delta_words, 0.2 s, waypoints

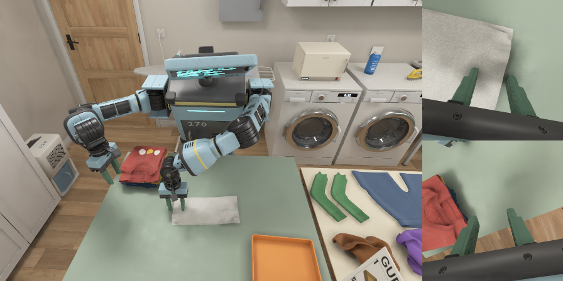R -374 660 619, 13 99 -4, -25 -1 -97, 44. L -158 854 617, 3 99 -15, -100 3 1, 44. Base. Camera 869, -1 62 78, 100 1 0

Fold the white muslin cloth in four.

R right 0 L down 3 tipaway 0 B500500500
